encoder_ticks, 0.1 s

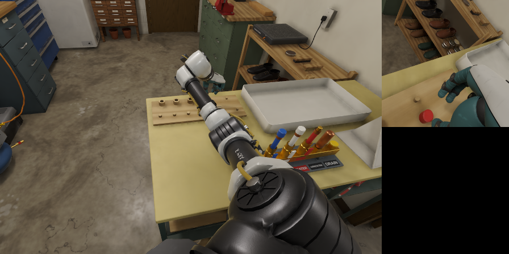R joints 39 43 59 -5 -90 74, 444 -691 86, -1 -5 -100, -14 -99 5, 33, tips 15 23 124, 24 70 126, 6 71 125, -10 40 66, -21 39 59. Torso joints 305. Base. Head -50 44. Camera 76 -69 605, 41 -55 -73, -76 -64 5
2489,2533,2716,1996,1027,2887,33,15,23,124,24,70,126,6,71,125,-10,40,66,-21,39,59,305,0,0,2048,1479,2548

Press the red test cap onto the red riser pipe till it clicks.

2473,2521,2687,1990,1067,2907,33,15,23,124,24,70,126,6,71,125,-10,41,67,-21,39,59,305,0,0,2048,1480,2548
